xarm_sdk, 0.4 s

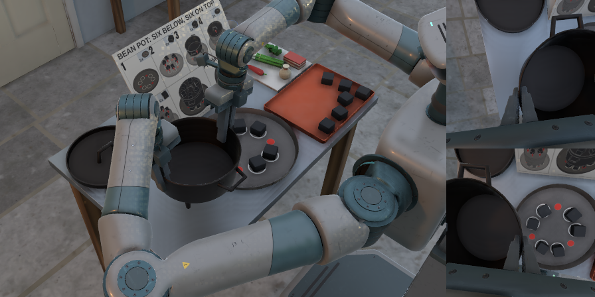R 499 157 149, 1 13 -99, -1 -99 -13, 6. L 498 371 149, -1 -13 -99, 1 -99 13, 6. Base. Camera -74 797 1040, 45 -50 -74, -74 -67 0
right.set_servo_cartesian([498.6, 157.0, 149.2, -172.4, -0.3, -0.5])
right.set_gripper_position(43)
left.set_servo_cartesian([498.4, 371.3, 148.9, 172.5, 0.7, 0.3])
left.set_gripper_position(43)
base.move(0.0, 0.0, 0.0)

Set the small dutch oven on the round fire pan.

right.set_servo_cartesian([506.1, 31.1, 156.7, -172.5, -0.2, -0.2])
right.set_gripper_position(0)
left.set_servo_cartesian([505.9, 248.4, 156.3, 172.2, 0.5, -0.1])
left.set_gripper_position(0)
base.move(0.0, 0.1, 0.0)
